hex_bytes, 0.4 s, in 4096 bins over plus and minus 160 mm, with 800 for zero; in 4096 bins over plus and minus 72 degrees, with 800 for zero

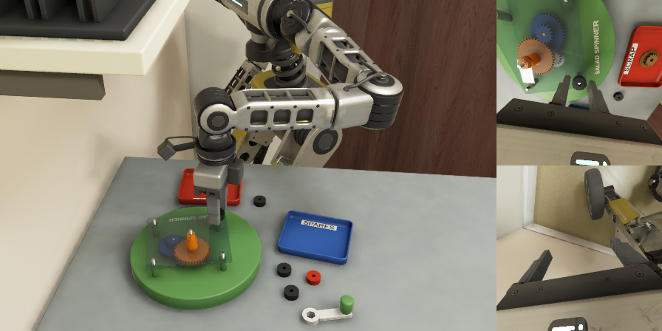R -88 1073 1535, 0 100 0, 45 0 -89, 110. L -53 616 728, 0 100 0, 23 0 97, 33. Base. Camera 1532, 0 58 82, 100 0 0

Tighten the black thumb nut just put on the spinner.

8008008008008008000008008008008008007F6FFB800800800
